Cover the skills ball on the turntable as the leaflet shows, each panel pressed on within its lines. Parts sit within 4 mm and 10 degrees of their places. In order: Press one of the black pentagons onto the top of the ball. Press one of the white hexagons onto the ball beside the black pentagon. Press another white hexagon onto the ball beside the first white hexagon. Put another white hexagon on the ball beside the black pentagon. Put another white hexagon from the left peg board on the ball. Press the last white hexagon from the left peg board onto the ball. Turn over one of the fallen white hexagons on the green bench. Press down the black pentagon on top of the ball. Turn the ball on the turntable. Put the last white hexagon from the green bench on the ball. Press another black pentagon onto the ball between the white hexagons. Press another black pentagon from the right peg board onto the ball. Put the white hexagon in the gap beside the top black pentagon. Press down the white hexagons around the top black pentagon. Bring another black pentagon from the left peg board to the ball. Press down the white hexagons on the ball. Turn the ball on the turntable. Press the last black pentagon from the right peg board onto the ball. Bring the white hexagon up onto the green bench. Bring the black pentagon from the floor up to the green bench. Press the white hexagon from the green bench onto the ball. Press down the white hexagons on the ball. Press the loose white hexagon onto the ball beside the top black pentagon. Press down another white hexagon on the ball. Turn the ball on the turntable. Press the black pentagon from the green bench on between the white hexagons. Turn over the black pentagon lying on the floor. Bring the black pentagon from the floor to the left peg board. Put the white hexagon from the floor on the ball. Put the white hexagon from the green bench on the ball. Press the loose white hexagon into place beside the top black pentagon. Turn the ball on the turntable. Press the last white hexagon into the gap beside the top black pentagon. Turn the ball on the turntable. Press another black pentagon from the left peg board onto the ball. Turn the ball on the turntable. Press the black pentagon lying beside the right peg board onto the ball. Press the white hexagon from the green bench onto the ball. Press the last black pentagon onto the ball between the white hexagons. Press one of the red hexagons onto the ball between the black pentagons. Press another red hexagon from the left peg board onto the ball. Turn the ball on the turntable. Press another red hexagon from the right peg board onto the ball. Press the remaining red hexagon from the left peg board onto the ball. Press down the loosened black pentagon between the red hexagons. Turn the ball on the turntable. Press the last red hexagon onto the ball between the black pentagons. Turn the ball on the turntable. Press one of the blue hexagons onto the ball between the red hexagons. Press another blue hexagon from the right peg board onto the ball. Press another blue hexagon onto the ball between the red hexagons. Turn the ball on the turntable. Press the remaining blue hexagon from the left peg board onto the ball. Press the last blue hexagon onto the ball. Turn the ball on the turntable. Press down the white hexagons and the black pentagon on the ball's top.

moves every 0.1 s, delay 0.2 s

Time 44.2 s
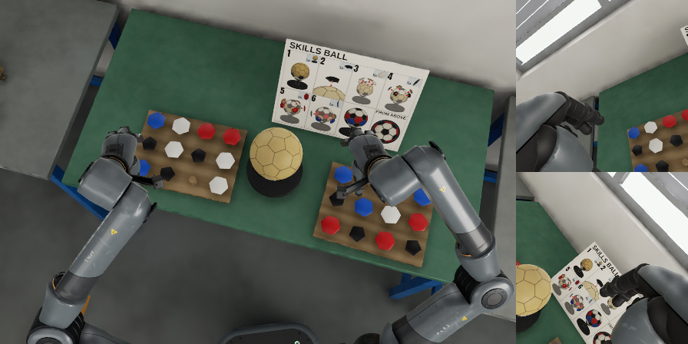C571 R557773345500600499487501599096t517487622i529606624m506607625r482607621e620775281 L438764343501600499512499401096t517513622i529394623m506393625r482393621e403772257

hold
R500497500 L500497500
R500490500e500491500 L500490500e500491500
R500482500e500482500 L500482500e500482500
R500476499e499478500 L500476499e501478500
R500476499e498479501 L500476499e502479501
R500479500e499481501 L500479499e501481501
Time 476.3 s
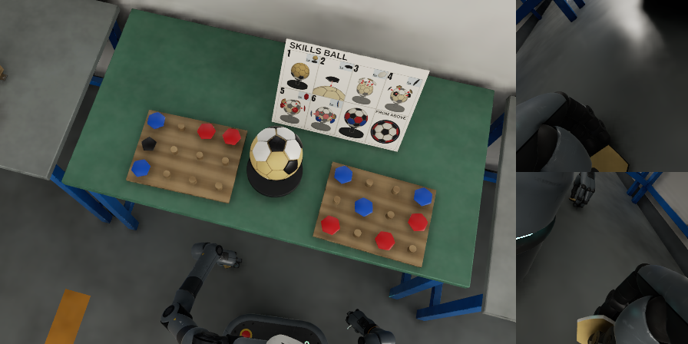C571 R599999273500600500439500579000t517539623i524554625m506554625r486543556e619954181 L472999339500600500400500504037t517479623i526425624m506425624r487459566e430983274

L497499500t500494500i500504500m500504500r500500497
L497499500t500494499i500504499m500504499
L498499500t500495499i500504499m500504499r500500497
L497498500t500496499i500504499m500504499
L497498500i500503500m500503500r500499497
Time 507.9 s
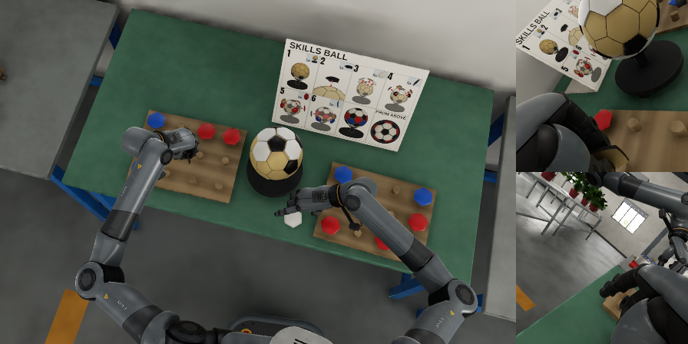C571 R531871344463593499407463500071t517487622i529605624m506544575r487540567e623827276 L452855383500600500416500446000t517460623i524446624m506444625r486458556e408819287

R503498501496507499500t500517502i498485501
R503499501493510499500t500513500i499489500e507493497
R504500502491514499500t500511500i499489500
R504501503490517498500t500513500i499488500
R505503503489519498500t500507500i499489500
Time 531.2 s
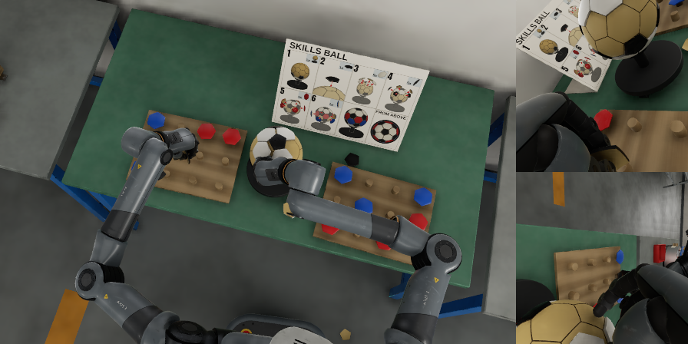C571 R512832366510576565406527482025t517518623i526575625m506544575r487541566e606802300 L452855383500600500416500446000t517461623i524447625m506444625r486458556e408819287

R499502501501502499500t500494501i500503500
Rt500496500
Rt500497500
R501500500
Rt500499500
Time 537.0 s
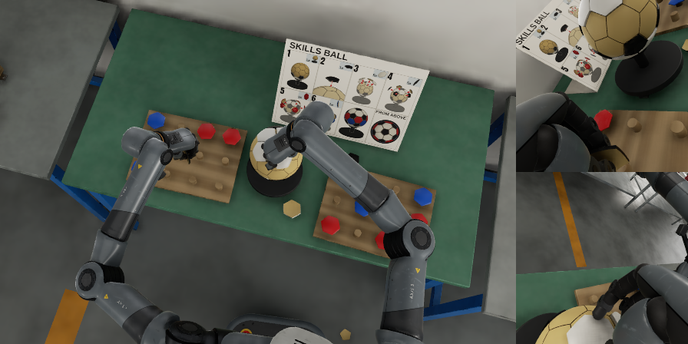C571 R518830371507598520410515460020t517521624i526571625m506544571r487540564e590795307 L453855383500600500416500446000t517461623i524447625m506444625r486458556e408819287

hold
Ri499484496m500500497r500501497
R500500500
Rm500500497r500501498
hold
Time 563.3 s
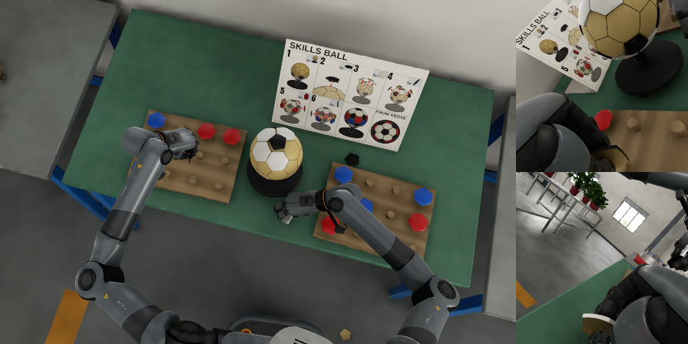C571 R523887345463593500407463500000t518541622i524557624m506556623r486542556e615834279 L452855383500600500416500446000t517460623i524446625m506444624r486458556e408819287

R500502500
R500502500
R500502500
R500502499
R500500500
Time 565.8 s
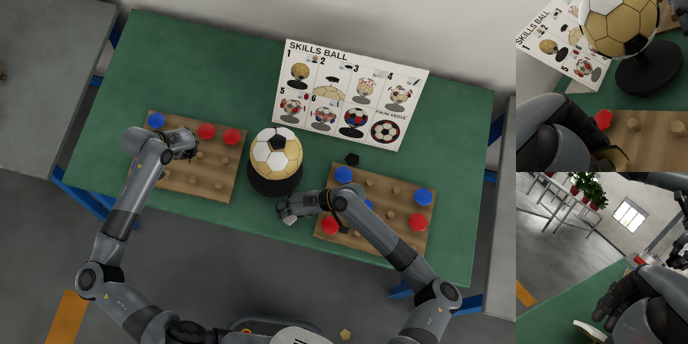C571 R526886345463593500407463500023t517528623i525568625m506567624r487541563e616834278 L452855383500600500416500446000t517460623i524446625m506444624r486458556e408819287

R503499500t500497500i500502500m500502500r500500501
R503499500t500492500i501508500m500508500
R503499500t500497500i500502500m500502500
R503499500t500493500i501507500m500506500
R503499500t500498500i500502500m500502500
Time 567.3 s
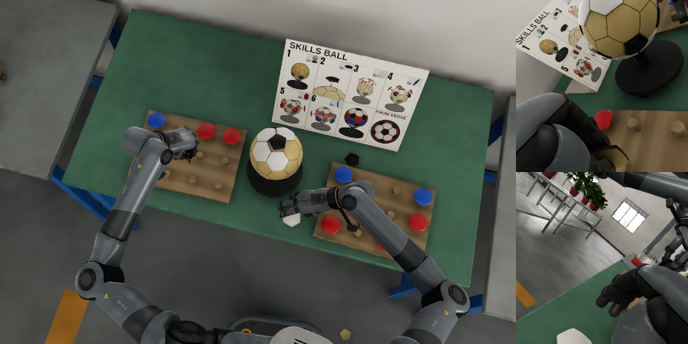C571 R531879345463593500407463500068t517504623i527589625m506589625r487540567e620832276 L452855383500600500416500446000t517460623i524446625m506444624r486458556e408819287

R500483500
hold
hold
hold
Ri500501500m500499500
Rt500496501i500505501m500489498
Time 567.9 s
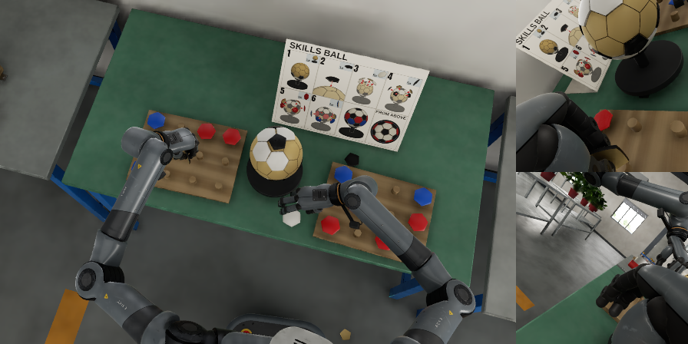C571 R531871345463593500407463500068t517504623i527589625m506589625r487540567e622828276 L452855383500600500416500446000t517460623i524446625m506444624r486458556e408819287

Rt500490500i501511500m500467482
Rt500486499i501512499m500460464
Rt500487498i501511498m500468459
Rm500486471
Rm500496487
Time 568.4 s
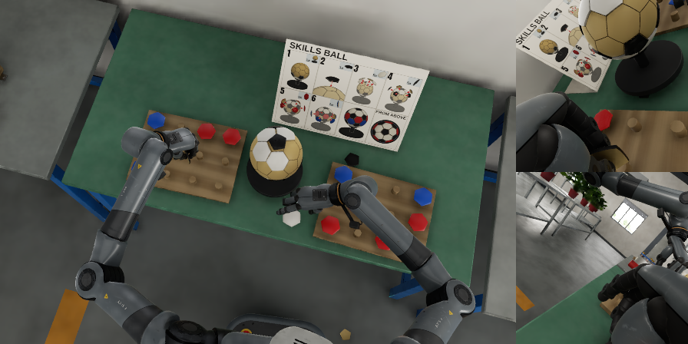C571 R531871345463593499407463500067t516492623i529601625m506552599r487540567e622829276 L452855383500600500416500446000t517460623i524446625m506444624r486458556e408819287

Rm500499494
Rm500500496
R500499500500501500500t500505502i499494502
R501498500499503500500t501511502i499489502e504495500
R502498500497506500500i499489501
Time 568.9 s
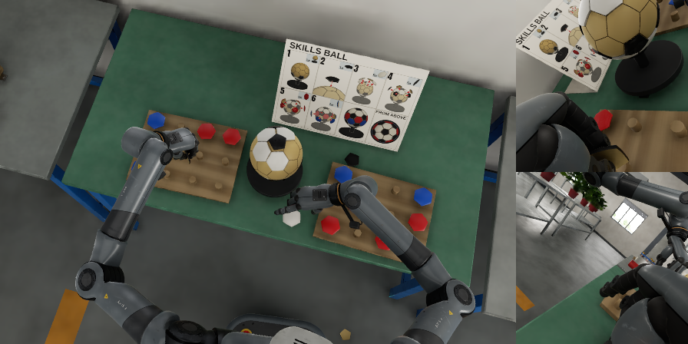C571 R531871345463593500407463500071t516487622i529606624m506544576r487540567e622829276 L452855383500600500416500446000t517460623i524446625m506444624r486458556e408819287

R502498501495509499500t500511501i499489500
R502499501493513499500t499511500i499491499
R502501501492516499500t500510500i499490500
R502503501490519499500t500510500i499489500
R503504502489521499500t500510500i499488500
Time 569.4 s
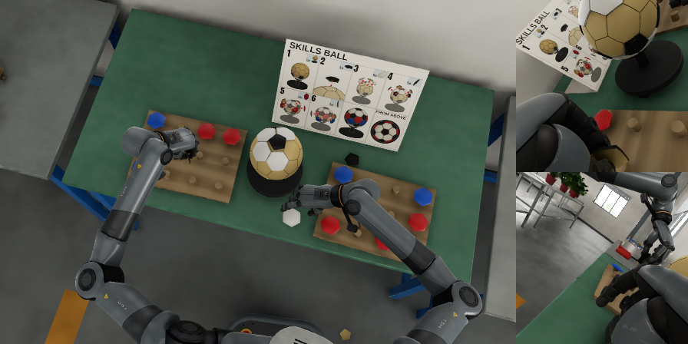C571 R532870346464593497408465519046t517504624i527588625m506544575r487540567e625826275 L452855383500600500416500446000t517460623i524446625m506444624r486458556e408819287

R503506501489522499500t500509500i500495500
R503507501489522498500t500507500i500495500
R502507502489521498500t500500499i500495499m500500499
R501508502489521499500t500497500i500497500
R501510501488521499500t500502500
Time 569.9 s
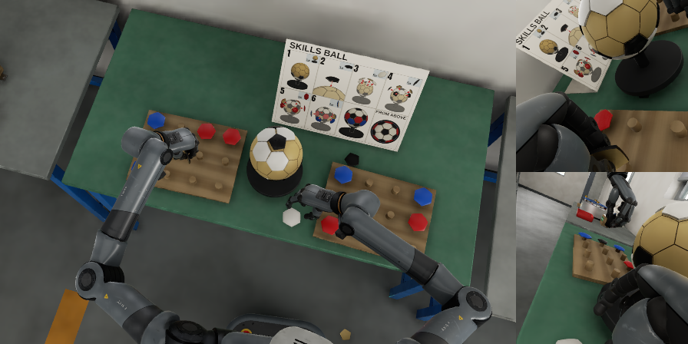C571 R534873346464593492423476560027t517517624i526576625m506544575r487540567e629824271 L452855383500600500416500446000t517460623i524446625m506444624r486458556e408819287

R500511501488522499500t500506499i499495499
R500511500489522498500t500502500i500501500m500500501
R499509500490519498500t500501500
R498507500492516499500
R498507500493514499500i500501500
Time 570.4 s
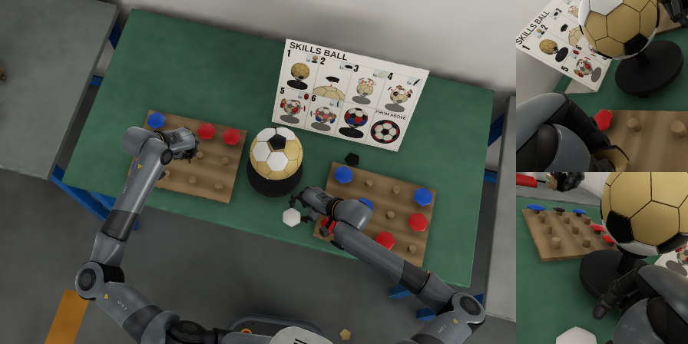C571 R534879346463592486453494588023t517518623i526572625m506544575r487540567e627830268 L452855383500600500416500446000t517460623i524446625m506444624r486458556e408819287

R498506499495510499500
R497505499497507500500
R498504499498504500500
R499502499 Lt502491497i500506498m500503499
hold
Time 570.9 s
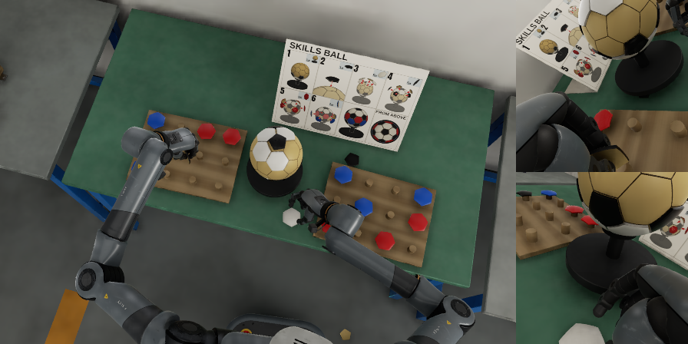C571 R532882346460590484472504596025t517518624i526574625m506544575r487540567e623836266 L452855383500600500416500446000t517460623i524446625m506444624r486458556e408819287

hold
R498503499
R495506498500499499500
R495507498
R496506499500500499500
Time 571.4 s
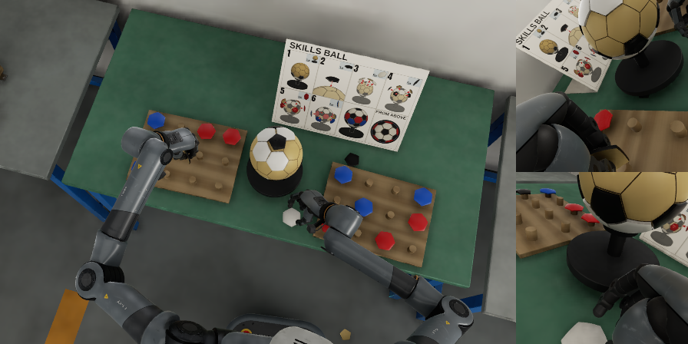C571 R532883346461590484472505596025t517518624i526574625m506544575r487540567e623837266 L452855383500600500416500446000t517460623i524446625m506444625r486458556e408819287

R498506499
R499505500
R500503500
hold
hold
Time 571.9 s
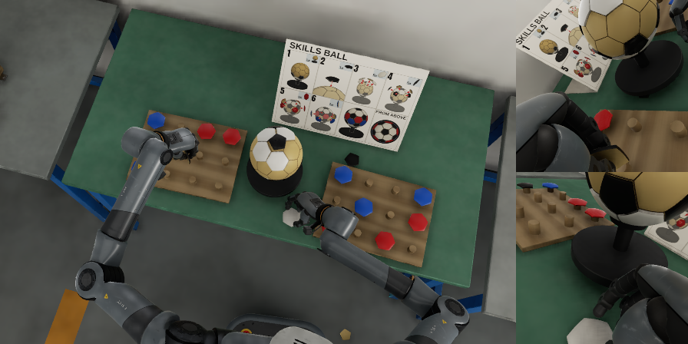C571 R530886346462591484472505596025t517518624i526574625m506544575r487540567e621839267 L452855383500600500416500446000t517460623i524446625m506444625r486458556e408819287

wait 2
R500501500
R500502500
R500502500
R500502500
hold
R500502499
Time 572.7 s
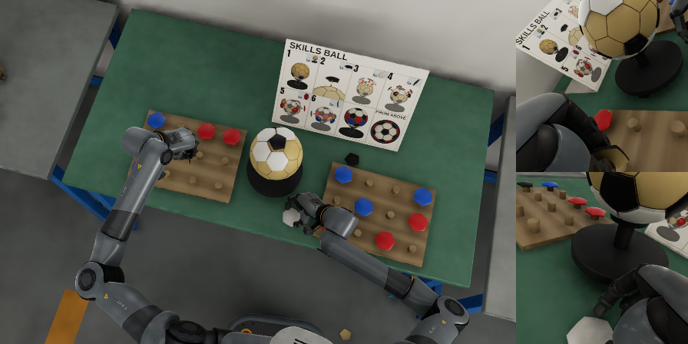C571 R530887346462591484472505596025t517518624i526574625m506544575r487540567e621839267 L452855383500600500416500446000t517460623i524446625m506444625r486458556e408819287

hold
R500502500
hold
R500502500
R500500500
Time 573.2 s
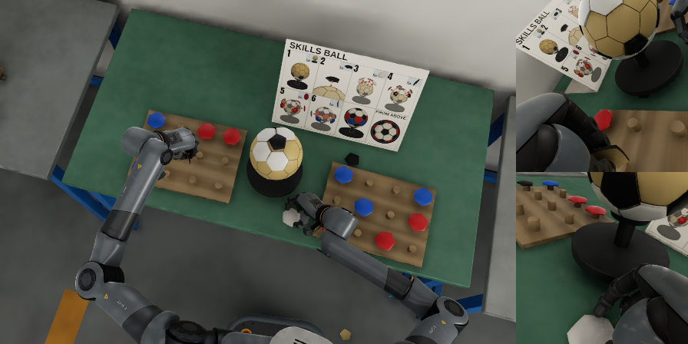C571 R530888345462591484472505596025t517518624i526574625m506544575r487540567e621839266 L452855383500600500416500446000t517460623i524446625m506444625r486458556e408819287

hold
hold
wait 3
R500502500t499501500
R500503500t500503500i500498500
Ri500497500
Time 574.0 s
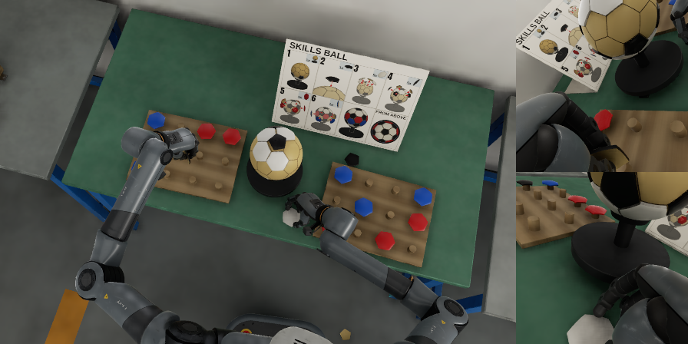C571 R530888346462591484472505596025t517518624i526574625m506544575r487540567e621839266 L452855383500600500416500446000t517460623i524446625m506444625r486458556e408819287

Rt500511498i499491498m500500497r500500498
Rt501518496i499484496r500500497
Rt501520496i499483496m500500497
Rm500500497r500500497
Rm500500497r500500497
Rm500500497
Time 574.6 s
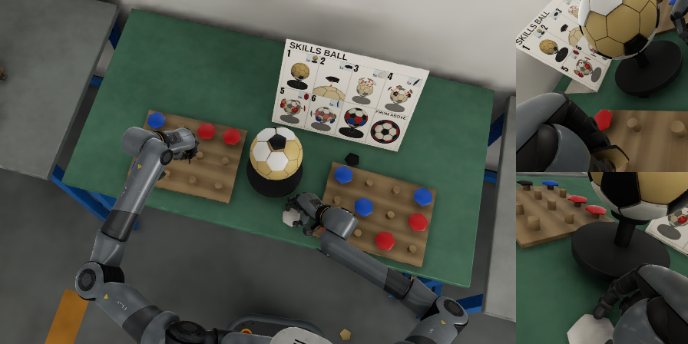C571 R530888346462591484472505596020t517521623i526571625m506544572r487540564e620839266 L452855383500600500416500446000t517460623i524446625m506444625r486458556e408819287

Rm500500497r500500497
Rt501516496i499485496m500500497
R500501500i499486496m500500497r500501497 L500496500
R500500500t501515497m500500497 L501493500
R501497499m500500497r500501498 L503492499500501499500
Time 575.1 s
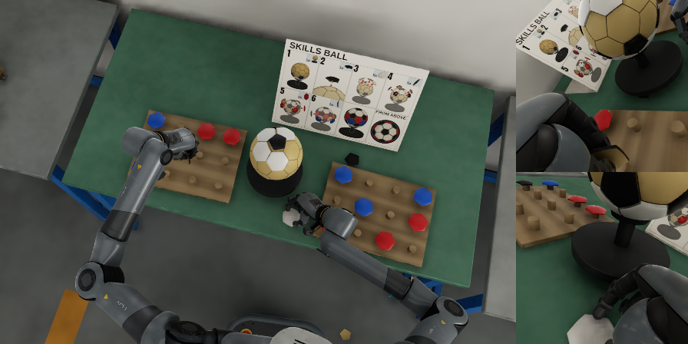C571 R530888345462591484472505596020t517521623i526571625m506544567r487540559e620839266 L452855383500600500416500446000t517460623i524446625m506444625r486458556e408819287

R502494498m500501498r500501498 L506493496500503499500
R502491494t502509498i500491498m500501498 L509495494500504498500
R503489490t502505499i500495499r500501499 L511497492501505497500
R505486485m500500501r500501500 L514500490501506497500
R506483484m500500501r500500501 L516502489500507497500
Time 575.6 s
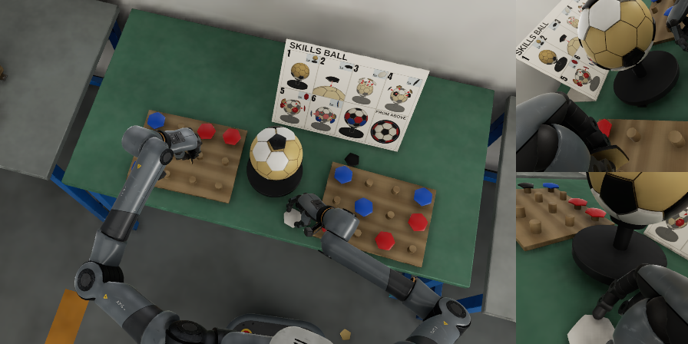C571 R531885344462591484472505596020t516521623i526571625m506545563r487542556e622839266 L456851381503600500413502450000t517460623i524446625m506444625r486458556e408818287

R504483490t501507499i499494499 L517505488500508496500
R503485497 L519508487501509495500
R506480503m500500499 L519510486501509495500
R511473506t501507499r500501499 L520512486500510495500
R519466509500500500500 L521514485500510495500
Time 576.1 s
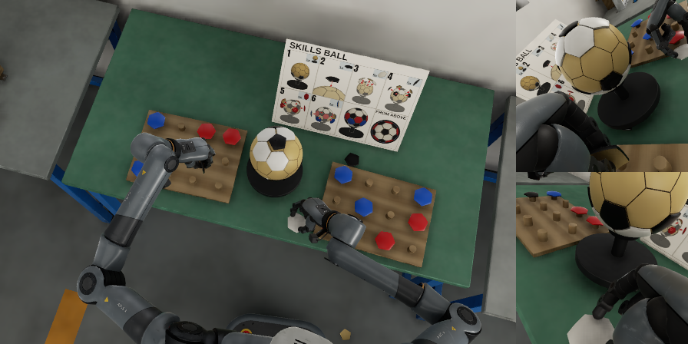C571 R533876339462591484472505596020t516521623i526571625m506545564r487542557e626836262 L465854374510599501407510464000t517460623i524446625m506444625r486458556e408822285

R527462513 L522515485501510495500
R536460518501501501500 L523516485501510495500
R541459521 L522518485501510495500
R544461522 L522519485500510495500
R546464523501500500500 L522519485500510495500
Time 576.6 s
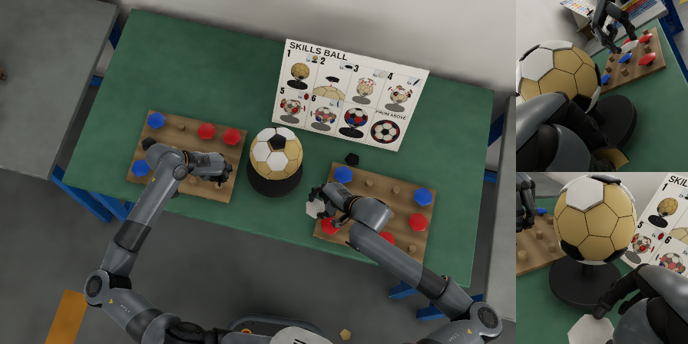C571 R548857346461591485473504596020t516521623i526572625m506545563r486543556e634824263 L477862366520598500403519482000t517460623i524446625m506444625r486458556e410828283

R547467525501501501500 L521519485501510495500
R548471525 L521520485501510495500
R545476523501501500500e503484503 L520519486501509495500
R540483521t501509499i499491498e501489504 L519518487501509496500
R532494518501501500500t501510498i499490497e499496504 L517516488500508496500
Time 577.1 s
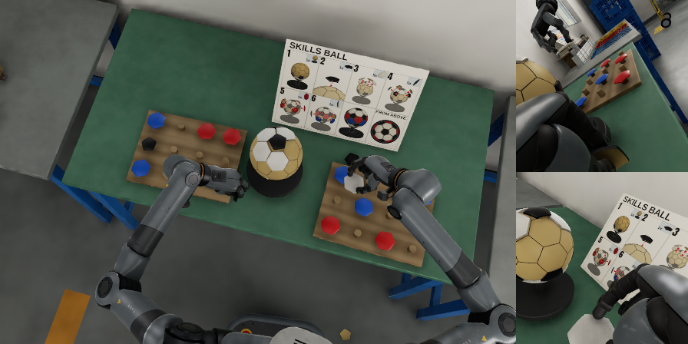C571 R573839359460591487474502597020t516522623i526571625m506545563r486543556e639811262 L490872358529596497404529501000t517460623i524446625m506444625r486458556e415836283

R523504515t502512498i499488497 L516515489500507496500
R511511508501501500500t502513497i499488497 L514514490500507497500
R501511502t502515497i499486497 L513512491500506497500
R498507499t502512498i499489498 L511509493501505498500
Rt502507499i500493499 L508508494501504498500t500491497i500507498
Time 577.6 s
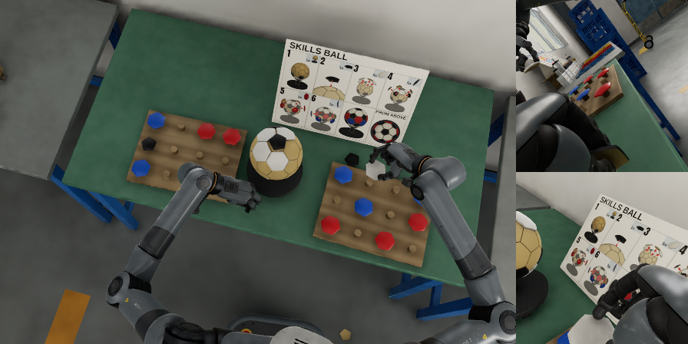C571 R586839367459591489475500597020t516522623i526571625m506545563r486543556e639809264 L499881352534594493408535515000t517460623i524446625m506444625r486458556e420841283

Rt502504499i500496499 L505505496
Rt502503499m500500501r500499501 L503503497500501499500
Ri500497499m500499502r500499502 L502502499500501500500
Ri500496499m500499503
Rt501506499i500494499m500500501
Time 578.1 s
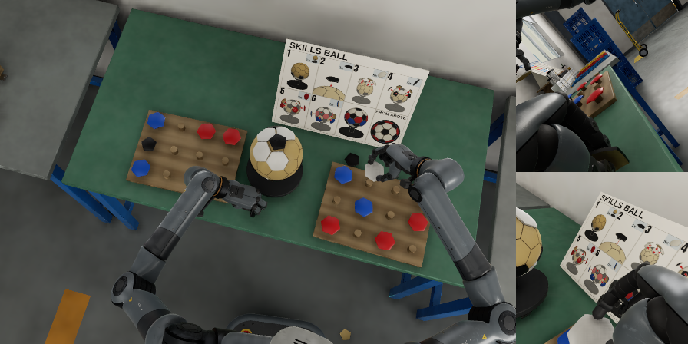C571 R586840367459591490475500597020t516521623i526571625m506545564r486543557e639809263 L502884349537593492410538520000t516461623i524447625m506444625r486458556e423843283

Rt501507499
Rm500501498r500500499
hold
L500501500
Rr500501499 L500502500
L500503500
L500503500
L500502499
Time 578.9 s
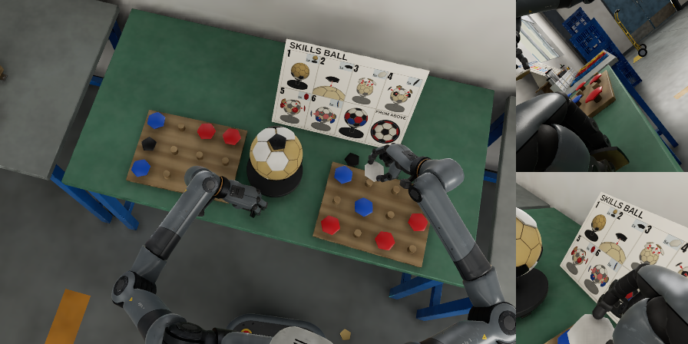C571 R586840367459591490476500597020t516522623i526572625m506545564r486542557e639809263 L502884349537593492409537520000t516461623i524447625m506444625r486458556e423843283

L500502499t502491497
L500502500
L500502500
L500500500
hold
